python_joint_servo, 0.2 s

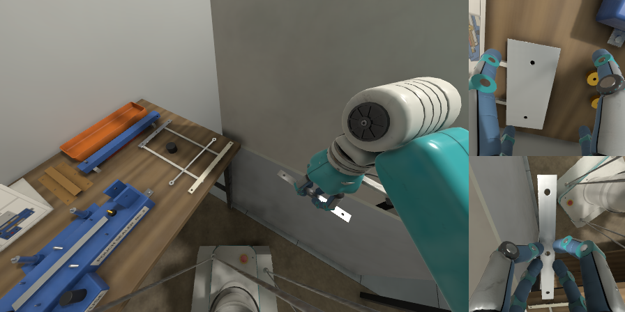R joints -6 -2 -21 114 -5 -109 -77, 281 -174 126, 0 -1 -100, -8 100 -1, 20, tips 0 -14 122, 19 0 123, 0 19 123, -16 0 123. L joints -18 92 -74 106 -2 -13 -153, -11 561 75, 0 0 -100, 51 -86 0, 126, tips 0 72 123, 73 0 123, 0 -73 123, -73 0 123. Torso joints 650. Base. Head 0 55. Camera 148 0 453, 57 0 -82, 0 -100 0
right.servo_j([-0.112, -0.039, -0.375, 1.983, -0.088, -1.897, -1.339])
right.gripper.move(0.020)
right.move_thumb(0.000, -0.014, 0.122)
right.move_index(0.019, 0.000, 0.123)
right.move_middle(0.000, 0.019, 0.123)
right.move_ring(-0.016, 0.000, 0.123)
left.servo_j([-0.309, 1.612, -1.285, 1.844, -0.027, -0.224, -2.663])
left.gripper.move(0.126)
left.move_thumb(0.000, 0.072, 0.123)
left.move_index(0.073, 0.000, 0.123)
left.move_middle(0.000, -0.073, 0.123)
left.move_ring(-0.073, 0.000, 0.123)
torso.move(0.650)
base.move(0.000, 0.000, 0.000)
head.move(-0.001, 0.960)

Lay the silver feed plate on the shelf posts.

right.gripper.move(0.005)
right.move_thumb(0.000, -0.007, 0.118)
right.move_index(0.006, 0.000, 0.117)
right.move_middle(0.000, 0.006, 0.117)
right.move_ring(-0.004, 0.000, 0.116)
left.servo_j([-0.471, 1.551, -1.146, 1.671, -0.233, -0.094, -2.654])
left.move_thumb(0.000, 0.073, 0.123)
